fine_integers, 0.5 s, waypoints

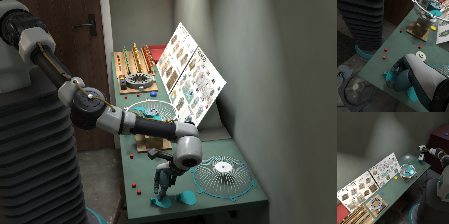R 190 -615 40, -38 -5 -92, 38 90 -20, 16, tips 15 25 124, 15 69 125, 6 43 74, -10 40 66, -22 39 60. Base. Camera -338 -1302 848, 55 67 -50, 77 -64 -1
19032,-61506,3958,-6006,-27028,1849,1620,1492,2497,12421,1534,6917,12529,621,4317,7372,-990,3985,6586,-2176,3868,5964,0,0,0

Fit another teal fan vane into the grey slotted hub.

17884,-60977,2131,-6015,-27041,2010,1616,1506,2545,12420,1525,6805,12516,638,4323,7379,-995,3989,6584,-2157,3861,5964,13,8,-1
